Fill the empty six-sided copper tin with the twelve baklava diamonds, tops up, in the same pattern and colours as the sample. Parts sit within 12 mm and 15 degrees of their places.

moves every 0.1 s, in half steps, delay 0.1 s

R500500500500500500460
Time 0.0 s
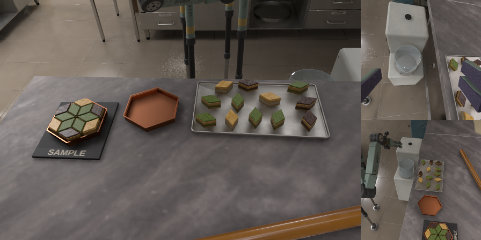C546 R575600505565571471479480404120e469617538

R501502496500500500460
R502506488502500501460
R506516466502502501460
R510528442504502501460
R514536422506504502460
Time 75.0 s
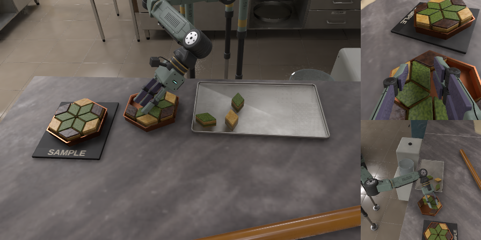C546 R467651425429560464463511592043e476612530

R518452496500502500504
R540456489502506501500
R564468482506510502500
R583484476506512502500
R591496475506512500500
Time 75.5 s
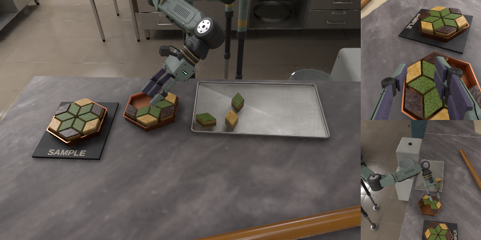C546 R480642421426561470469508595047e486608521

R589506476506512500500
R591510475506514502500
R591514475506514502500
R591514475506512500500
R586514477506512500500
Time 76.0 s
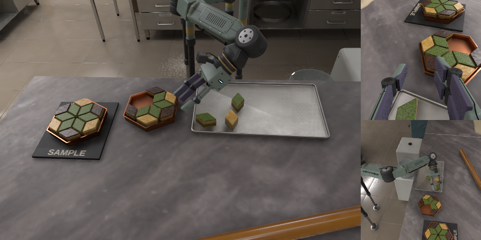C546 R504645415423562483481503598047e507611504

R574514481504510501500
R554512485502506501500
R528506493502504501500
R510502497
hold
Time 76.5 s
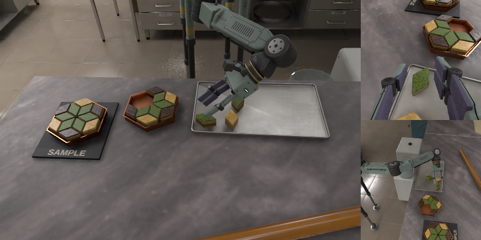C546 R516647412422562490487500599047e522614498

hold
hold
R499510502500498500500
R499520502e489498507
R497530501500498500500e492494504
R500528500e497498501
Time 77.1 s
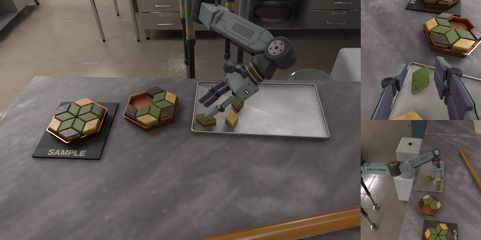C546 R516650412422561489485500599047e520613499

R500524500
R500518500
R500508500
hold
hold
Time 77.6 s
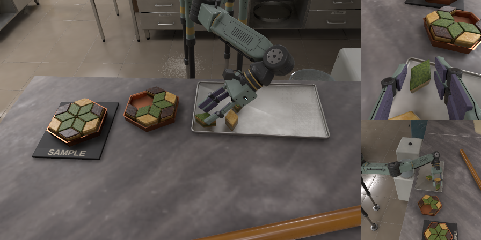C546 R516655412422562488485500599047e520614499

R502500501500500500484
hold
hold
hold
hold
hold
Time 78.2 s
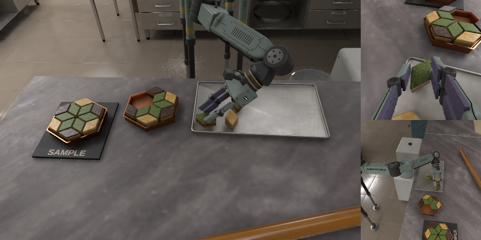C546 R516655412422562488485500599034e520614499

R496492501
R488478504498498499496
R468460514496496499500
R442446526496494499500
R418444535496492499500
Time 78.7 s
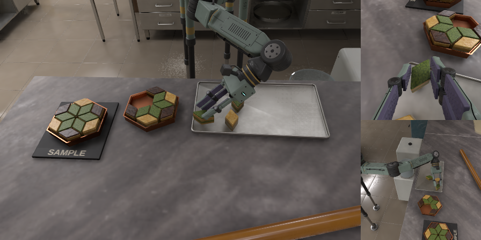C546 R511649414423562485483502599033e512609503

R406454539496490499500
R400474544494488498500
R398492545494488498500
R398504543494488498500
R398510543494488498500
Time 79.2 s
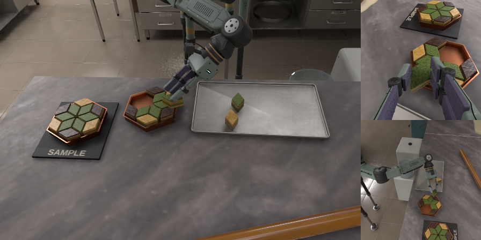C546 R486641425426562474473507596033e487602523

R405510541494488498500
R412510539494490498500
R430510531496492499500
R458508517
R480504508499498502500
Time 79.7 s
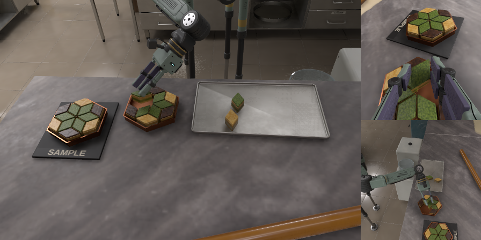C546 R464644434429561465464512593033e473603540

hold
hold
hold
R503508499
R503518499497500501500
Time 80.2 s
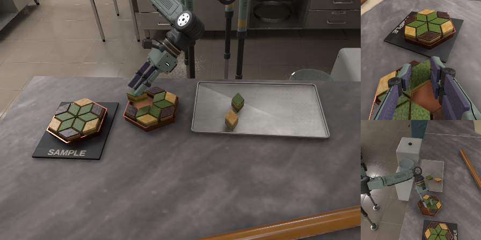C546 R462644435429561464464512592033e472603540

R503530497
R501534496
R501534496
R501528496
R503520499
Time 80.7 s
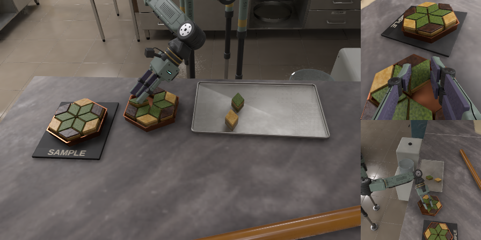C546 R463652434429560464463513592033e472607539

R503512499
R500504500
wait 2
R500500500
R500500500500500500510
hold
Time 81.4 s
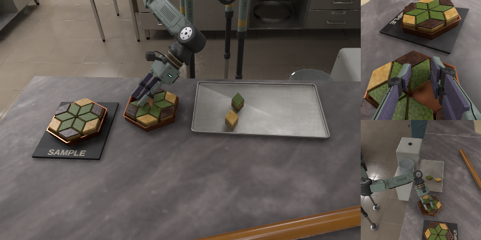C546 R463654434429560464463513592033e472608539

hold
hold
R500498500
R502488501
R506474500500498500500
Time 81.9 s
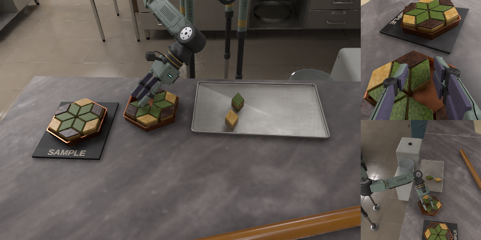C546 R463654434429560464463513592043e472607539

R526460498502494501500
R549452498504490501504
R580456496503486503500e511492487
R599468494503482503500e512506477
R613484493504480501500e517504470
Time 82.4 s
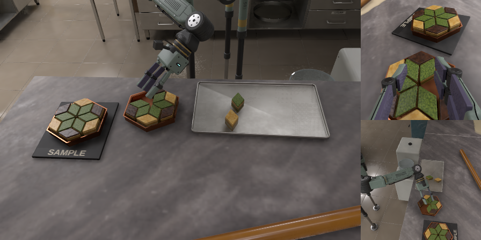C546 R476643433431560459455510589047e474604537

R613494493506480502500
R616500494506478502500
R612504495505478504500
R613506493504478501500
R616510494504478501500
